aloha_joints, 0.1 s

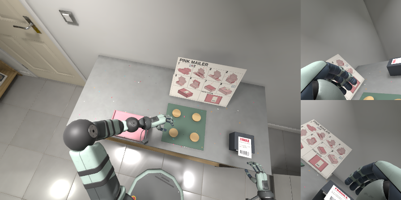R joints 104 68 12 107 -53 2 -88, 488 -289 934, 51 43 -74, 74 22 64, 34, tips 13 16 104, 18 62 105, 3 63 105, -11 63 102. L joints 142 40 -17 123 -50 -4 -55, 455 191 1053, 12 -61 -79, -82 38 -42, 34, tips 13 -16 105, 18 -63 105, 4 -63 105, -10 -63 102. Torso joints 787. Base. Camera 259 191 1819, 34 18 -92, 47 -88 0
[2.486, 0.692, -0.297, 2.144, -0.881, -0.077, -0.964, 0.42, 0.013, -0.016, 0.105, 0.018, -0.063, 0.105, 0.004, -0.063, 0.105, -0.010, -0.063, 0.102, 1.807, 1.181, 0.208, 1.861, -0.930, 0.028, -1.534, 0.42, 0.013, 0.016, 0.104, 0.018, 0.062, 0.105, 0.003, 0.063, 0.105, -0.011, 0.063, 0.102, 0.787, 0.000, 0.000, 0.000]

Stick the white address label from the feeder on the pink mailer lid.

[2.485, 0.693, -0.297, 2.143, -0.882, -0.078, -0.964, 0.42, 0.013, -0.016, 0.105, 0.018, -0.063, 0.105, 0.004, -0.063, 0.105, -0.010, -0.063, 0.102, 1.551, 1.114, 0.333, 1.725, -1.119, 0.118, -1.578, 0.43, 0.013, 0.016, 0.104, 0.018, 0.062, 0.105, 0.003, 0.063, 0.105, -0.011, 0.063, 0.102, 0.787, 0.000, 0.000, 0.000]
